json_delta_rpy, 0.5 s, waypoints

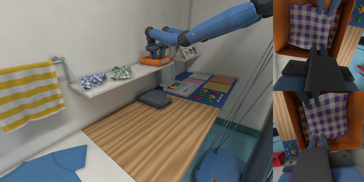R 729 -58 1201, 1 30 -96, 100 0 1, 16. L 729 56 1201, 1 -29 -96, -100 0 -1, 16. Base. Camera 66 1002 1408, 63 -66 -41, -74 -67 -6

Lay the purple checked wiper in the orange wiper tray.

{"right": {"position": {"x": 0.0, "y": -0.9, "z": -28.5}, "rotation": {"roll": -0.3, "pitch": 2.8, "yaw": -0.1}}, "left": {"position": {"x": 0.0, "y": -0.5, "z": -29.3}, "rotation": {"roll": 0.0, "pitch": 3.1, "yaw": 0.0}}, "base": {"forward": 0.3, "left": 0.0, "turn_left": 0.0}}
